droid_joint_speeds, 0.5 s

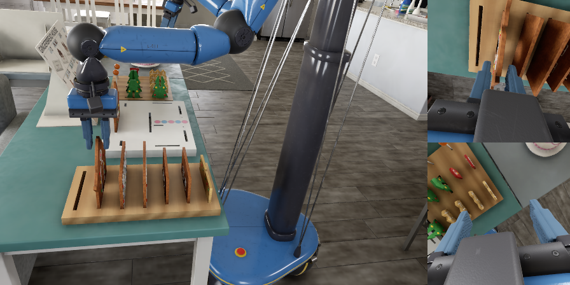R joints 35 -1 117 0 -96 -17, 414 -449 253, 28 -20 -94, -32 -94 10, 94. L joints 19 23 70 0 -93 -104, 545 376 155, 0 0 -100, -100 -8 0, 26. Torso joints 816. Base. Camera 378 1033 549, -13 -86 -50, -99 10 9

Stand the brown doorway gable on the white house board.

[0.00, 0.00, 0.00, 0.00, 0.00, 0.00, 0.00, 0.00, 0.00, -0.01, 0.00, 0.01, 0.00, 0.92, 0.000, 0.000, 0.000, 0.000]
